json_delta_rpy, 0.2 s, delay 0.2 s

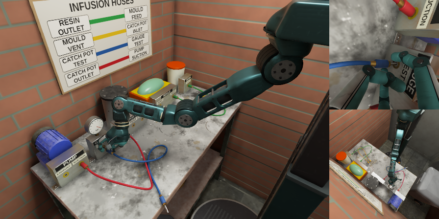R 568 346 55, 41 32 -85, 91 -17 38, 37, tips 0 30 106, 22 13 152, -22 13 152. Base. Camera -16 649 705, 53 -63 -57, -77 -64 0

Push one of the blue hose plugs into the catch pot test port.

{"arm": {"position": {"x": -3.5, "y": -1.4, "z": -3.3}, "rotation": {"roll": -0.5, "pitch": -6.7, "yaw": 1.4}, "grip": 0.24}}
